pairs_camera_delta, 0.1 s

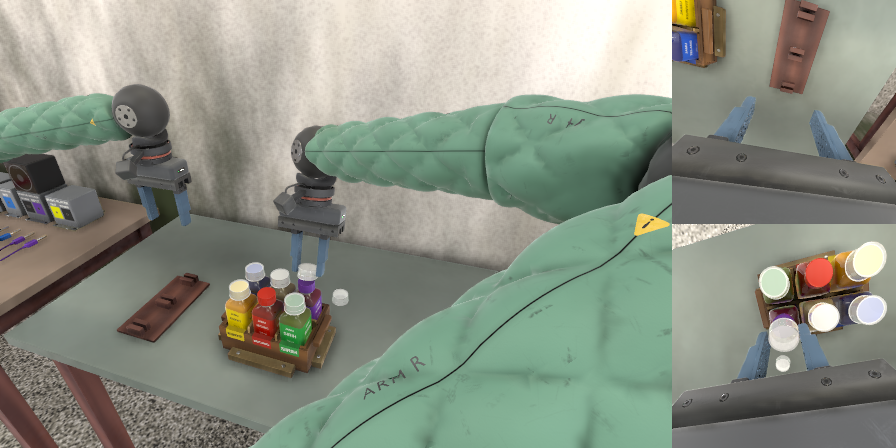R -51 79 643, -10 96 27, -96 -17 24, 36. L -342 -17 711, -1 86 50, -96 -16 25, 70. Camera 556, 2 -86 -50

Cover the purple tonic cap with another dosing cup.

R: position x=-1 y=+5 z=-1 rotation rx=-1.1 ry=-0.2 rz=+0.2 grip=-5 | L: position x=+0 y=+0 z=-1 rotation rx=+0.0 ry=+0.1 rz=-0.1
